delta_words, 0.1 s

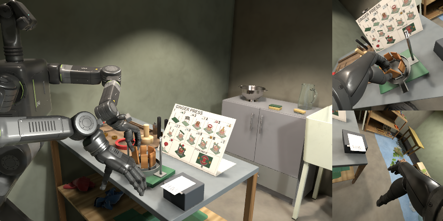R -125 444 703, 0 100 0, 100 0 -4, 96, tips 15 -12 123, 21 106 124, 4 106 125, -13 107 122, -28 104 102. L -136 493 1091, 13 99 -6, -61 3 -79, 3, tips 15 -37 124, 23 -57 125, 5 -55 126, -10 -43 56, -22 -42 51. Base. Camera 1434, 0 28 96, 100 -1 0

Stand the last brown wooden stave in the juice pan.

R near 1 tipaway 0t500500500 L down 7 away 1 tipaway 0 close 3t501479492i498509496m500511494r500501500l500500500 B500500500
